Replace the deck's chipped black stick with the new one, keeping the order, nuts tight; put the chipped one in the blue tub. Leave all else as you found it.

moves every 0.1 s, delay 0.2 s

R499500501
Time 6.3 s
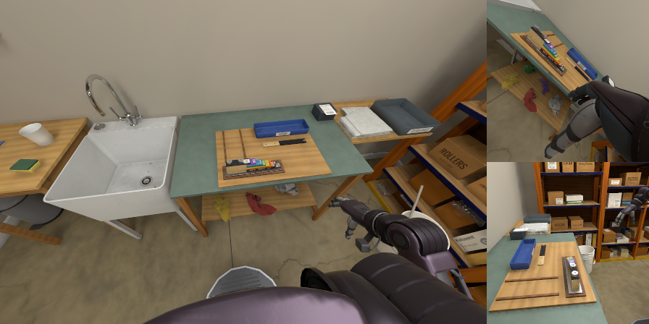C552 R576624294500600500483500598081t513490603i518589604m503590605r489590602l476588586e587598208

hold
Ri501500500r500491501l500498501
Rm501500500r500464495l502480506
Ri502500500m502500500r502446473l505455497
Rr502457456l506449473
Rl503468461
Rl502489471
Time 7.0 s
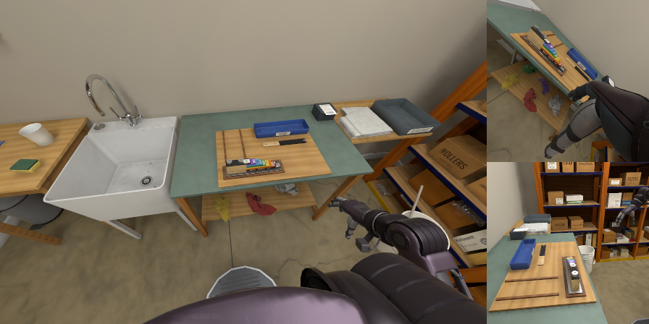C552 R576624295500600500483500598081t513490603i519589604m504590605r489553596l478566591e587598208

Rl501499488
Rr500500496l501500495
Rr500501497l500501497 B503497504
Rl500501497 B511490515
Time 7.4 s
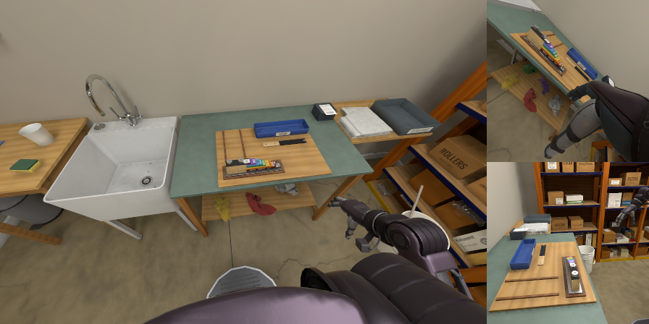C552 R576624295500600500483500598081t513489603i520589604m505590605r491533559l482532554e587598208

Rr500500499 B522480529
B533472541
B540466550
B544462555
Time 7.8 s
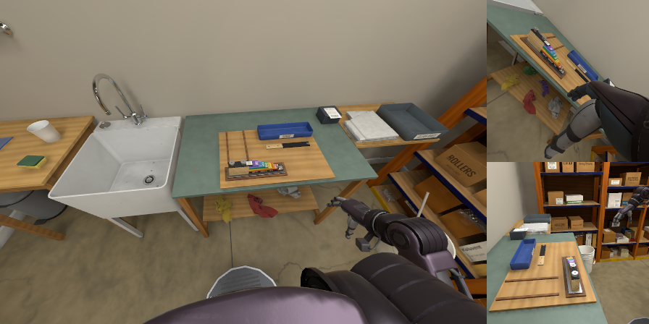C552 R577624296500600500483500599081t513489603i520589604m505590605r491534556l482533550e590599215

B544462555
B541466551
B534471544
B525479532
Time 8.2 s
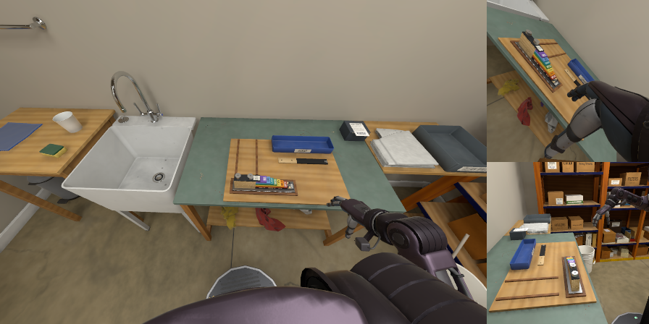C552 R576625295499600500483500598081t513489603i520589604m505590605r491534556l482533550e586598208

B514488518
hold
hold
hold
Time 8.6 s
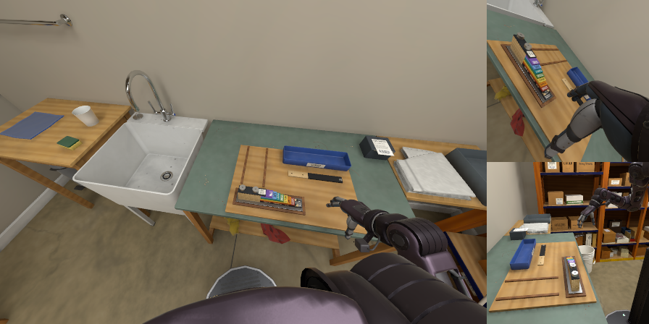C552 R575625294500600499483501598081t513489603i520589604m505590605r491534556l482533550e586598207

hold
hold
hold
hold
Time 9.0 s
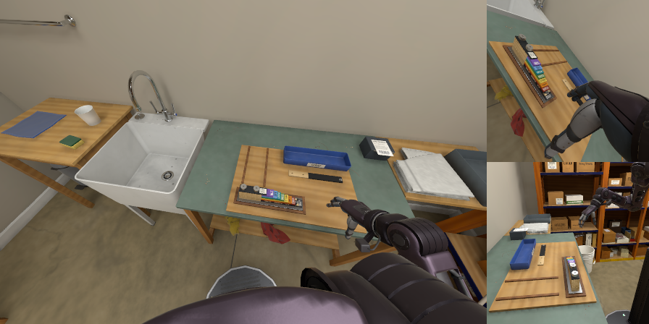C552 R576624295500600500483500598081t513489603i520589604m505590605r491534556l482533550e587598209

hold
hold
hold
hold
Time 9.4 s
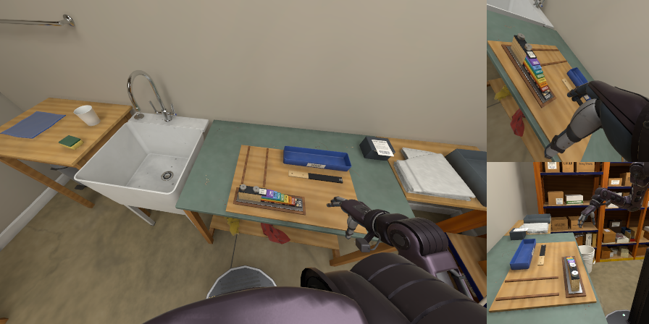C552 R576624295500600500483500598081t513489603i520589604m505590605r491534556l482533550e587598208

R498500502
R495500503500500501500
R490500506501500504500
R485500509501499506500
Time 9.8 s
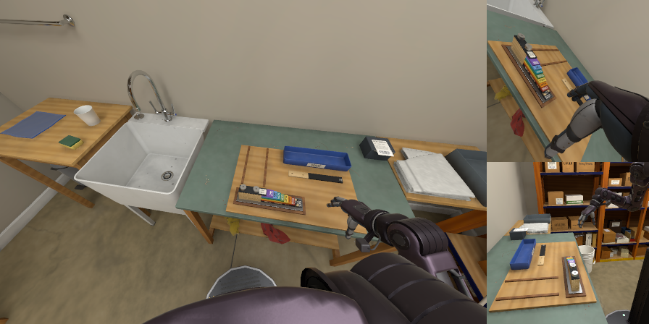C552 R576624295500600500483500599081t513489603i520589604m505590605r491534556l482533550e587598209

R480500512502499507500
R475499515502499509500
R470498518502498511500
R466496520502497512500
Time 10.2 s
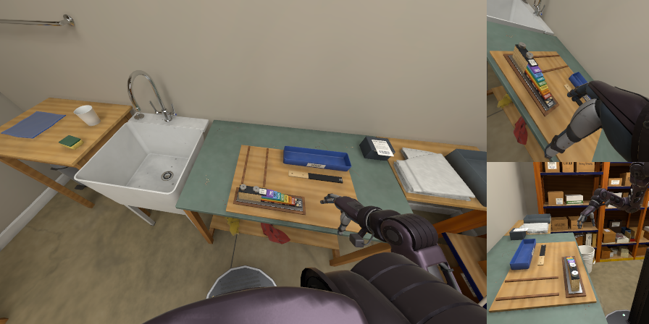C552 R570625298492600502482497598081t513489603i520589604m505590605r491534556l482533550e586601212

R461493522502497514500e492518526
R457490522502496515500
R453487522502495516500
R449484522502494516500
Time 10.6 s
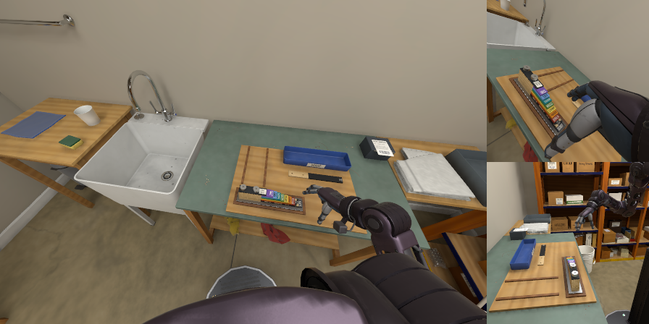C552 R556623306474597504480491597081t513489603i520589604m505590605r491534556l482533550e584608222

R445479521501492517500
R443475518501490516500e491510544
R442472515500489515500e491507547
R442469511499488514500e489504549
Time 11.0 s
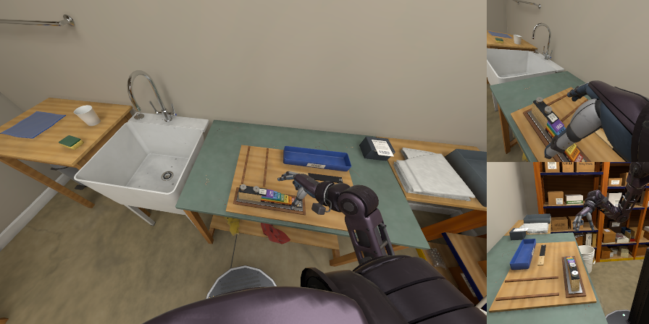C552 R531614316450586502473482594081t513489603i520589604m505590605r491534556l482533550e579615242

R441466506499487513500e487500551
R442465501498486511500e487495552
R445465496497485508500e487490553
R448466491497485505500e488484554
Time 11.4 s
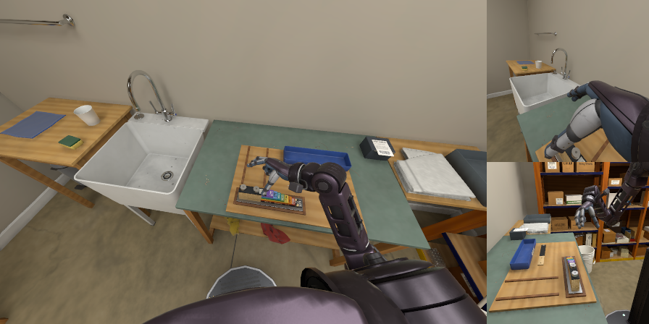C552 R509602320436576492461477589081t513489603i520589604m505590605r491534556l482533550e575616259

R451469486497485503500e488479553
R455472483497486500500e488473551
R460477481497487496500e488468549
R465482480497488493500e489462547
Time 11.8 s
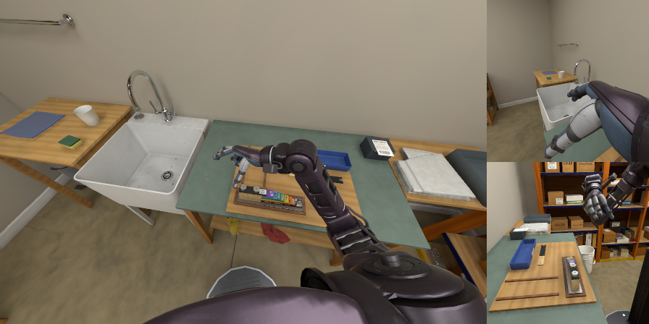C552 R485587315435570472442478579081t513489603i520589604m505590605r491534556l482533550e568606287

R472488480497490490500e491458543
R478492482498493487500e492454539
R484497484498496485500e493449535
R489501489499499484500e494449529
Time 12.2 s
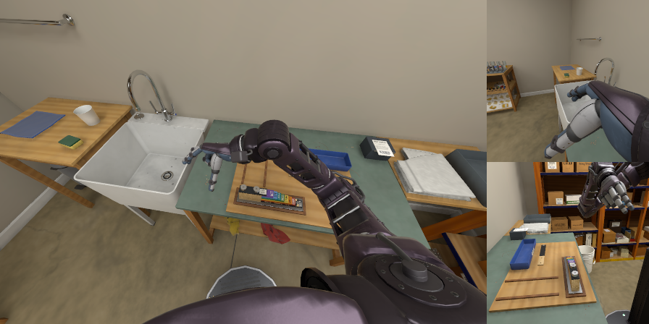C552 R472580306450576459428490569081t513489603i520589604m505590605r491534556l482533550e563589306

R495505495500502483500e495446524
R500506500501505483500e498444519
R505507505502508483500e497445513
R509506510503510483500e497446508
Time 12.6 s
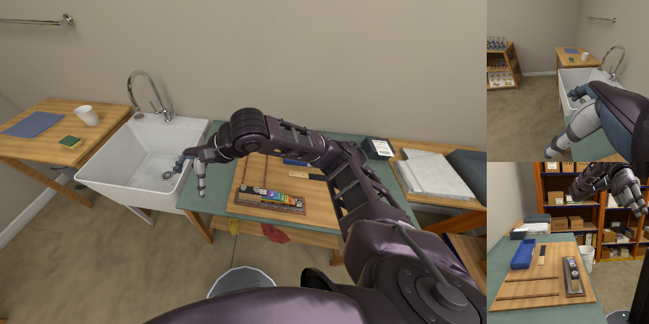C552 R469581303467584458427506568081t513489603i520589604m505590605r491534556l482533550e561572315

R512504514504512484500
R515502517505514485500
R516500519505515486500e500440497
R517498521506515488500e501427492
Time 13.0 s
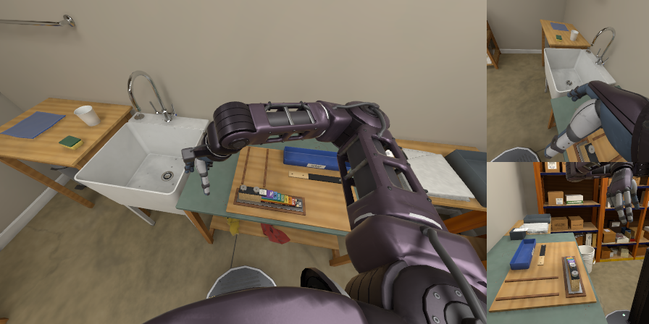C552 R474585309485593466444520580081t513489603i520589604m505590605r491534556l482533550e560550319

R519493523507517489500e499440488
R519491522506516491500e498455487
R519489523507516493500e499461486
R519488522507516494500e498465486
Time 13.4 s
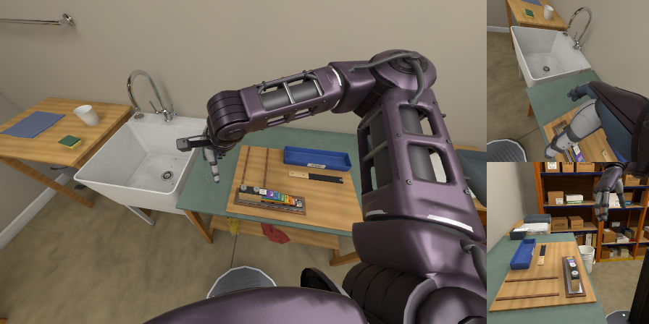C552 R481584317493597475465521591081t513489603i520589604m505590605r491534556l482533550e560528316

R519486520507515494500e498468485
R519485519507514495500e498470484
R517486517507513497500e499475485
R516486515507512498500e499478486
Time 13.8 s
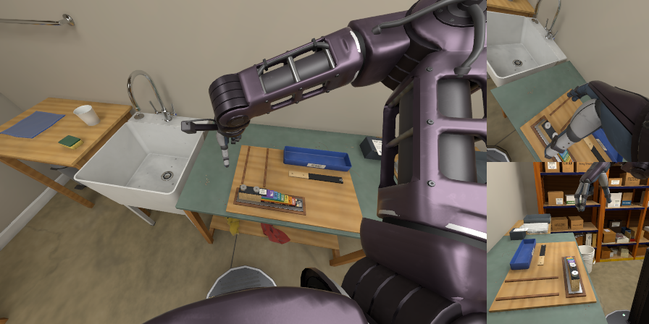C552 R490579327497599486489514598081t513489603i520589604m505590605r491534556l482533550e560513310

R515487512506511498500e499482487
R513488510505509498500e499485488
R509490507504507499500e500489491
R507492505503505499500e500491493
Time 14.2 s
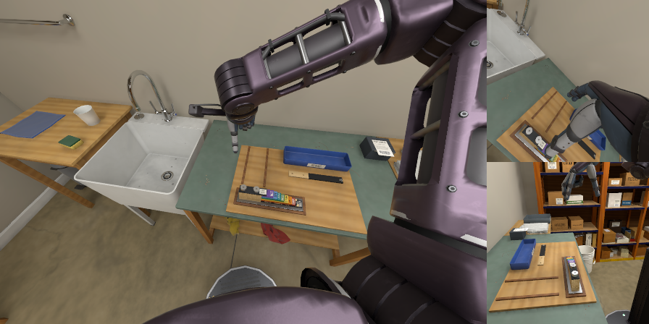C552 R498573335499600495508505600081t513489603i520589604m505590605r491534556l482533550e560503304

R504495503502504499500e500494495
R501497501e500498498
Re501499500
hold
